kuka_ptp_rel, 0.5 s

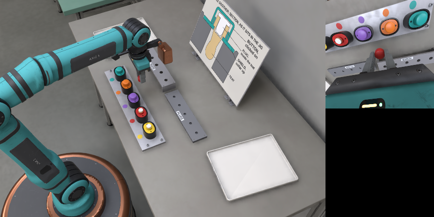R joints -34 -16 115 0 80 18, 419 247 952, 0 1 -100, -28 96 1, 27. Camera 407 -778 2003, 6 63 -78, 99 -13 -4

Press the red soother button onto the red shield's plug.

PTP_REL {A1 12.11, A2 -5.45, A3 5.20, A4 0.14, A5 0.29, A6 -12.13}
GRIP(0.0)
